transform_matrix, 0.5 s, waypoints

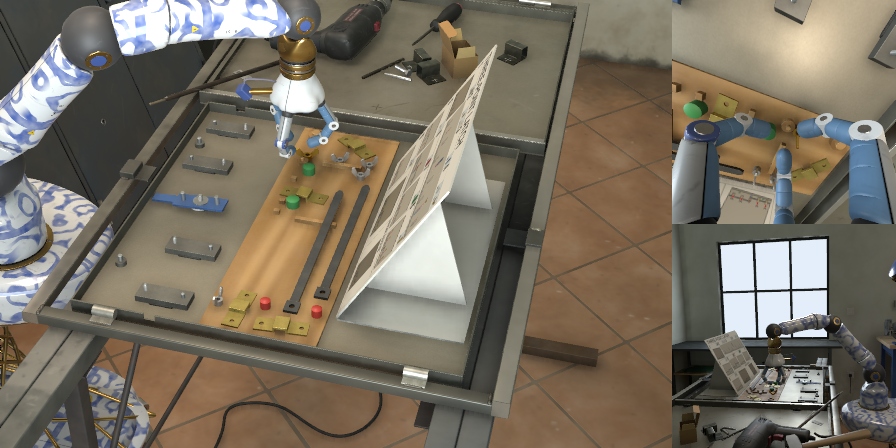R 539 198 950, -2 0 -100, 15 99 0, 33, tips 0 -24 132, 21 12 133, -21 12 133. Base. Camera 1014 -1362 2024, -20 77 -61, 97 26 1
matrix: -0.989 0.146 -0.017 0.539 0.146 0.989 0.004 0.198 0.018 0.002 -1.000 0.950; gripper: 0.033; thumb: 0.000 -0.024 0.132; index: 0.021 0.012 0.133; middle: -0.021 0.012 0.133
base: 0.000 0.000 0.000

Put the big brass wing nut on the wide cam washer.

matrix: -0.961 -0.275 -0.011 0.566 -0.275 0.961 0.002 0.231 0.010 0.005 -1.000 0.939; index: 0.022 0.012 0.133; middle: -0.021 0.013 0.133
